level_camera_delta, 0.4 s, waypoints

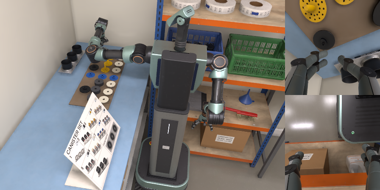R 517 1543 1388, 0 100 1, -99 0 17, 126, tips 0 -75 146, 12 74 147, -12 74 147. L -320 1115 1847, -25 95 20, -63 0 -78, 22, tips 0 21 145, 12 -18 147, -12 -19 147. Base. Camera 2070, 2 66 75, 100 -3 0

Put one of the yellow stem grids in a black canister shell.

R500500500500500500500 L602512482500496499499t500499500i500500500m500500500 B500500500
